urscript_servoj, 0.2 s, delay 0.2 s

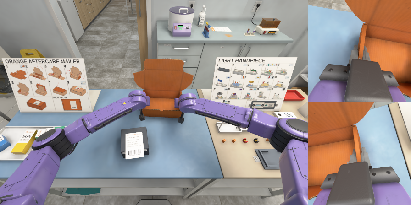R joints 77 38 83 92 -123 -70 95, 649 -157 32, 66 -4 -75, -5 -100 1, 13. L joints 60 23 107 82 -129 -78 80, 663 67 32, 65 -4 -76, -6 -100 0, 13. Torso joints 776. Base. Head 0 49. Camera 124 1 630, 66 0 -75, 0 -100 0
servoj([1.3446, 0.6625, 1.4560, 1.6083, -2.1486, -1.2214, 1.6545]) # right
rq_move(218) # right
servoj([1.0477, 0.3995, 1.8735, 1.4293, -2.2549, -1.3662, 1.3998]) # left
rq_move(220) # left
set_torso([0.776])
set_base([0.000, 0.000, 0.0000])
set_head([0.0013, 0.8494])

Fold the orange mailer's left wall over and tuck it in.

servoj([1.3362, 0.6556, 1.4525, 1.5956, -2.1743, -1.1963, 1.6505]) # right
rq_move(232) # right
servoj([1.0381, 0.3942, 1.8611, 1.4145, -2.2950, -1.3249, 1.4064]) # left
rq_move(228) # left
